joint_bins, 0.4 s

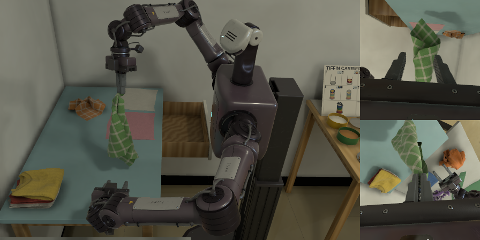R joints 143 18 -112 83 -72 58 110, 479 -6 1273, -1 31 -95, -79 58 20, 2. L joints 106 74 -126 96 -24 64 49, 472 224 1033, -3 -94 -34, 100 -3 0, 49. Torso joints 747. Base. Camera 282 1024 1868, -2 -82 -57, -100 -1 4

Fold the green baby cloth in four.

128 128 127 128 128 128 127 0 127 127 129 128 129 128 129 114 128 128 128 128
